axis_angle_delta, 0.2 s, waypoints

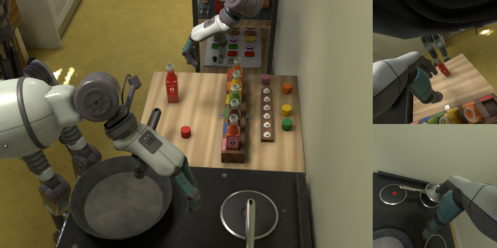R 804 -244 323, 0 0 -100, 100 0 0, 119, tips 21 -14 152, 30 130 154, 6 130 155. L 561 308 205, 2 1 -100, 86 51 2, 60, tips 21 -18 153, 34 -98 154, 10 -98 155. Base. Camera 1191 -673 1084, -42 56 -71, 83 55 -5

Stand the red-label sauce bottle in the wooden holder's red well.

right position: 0.1 -0.1 0.2; rotation: -0.12 -0.99 -0.08 0.1; index: 0.0 0.0 0.0; middle: 0.0 0.0 0.0
left position: -6.1 -1.7 0.0; rotation: -0.32 0.46 0.83 1.8; gripper: 6.0; thumb: 0.0 0.0 0.0; index: 0.0 0.0 0.0; middle: 0.0 0.1 0.0
base: 0.0 0.0 0.0
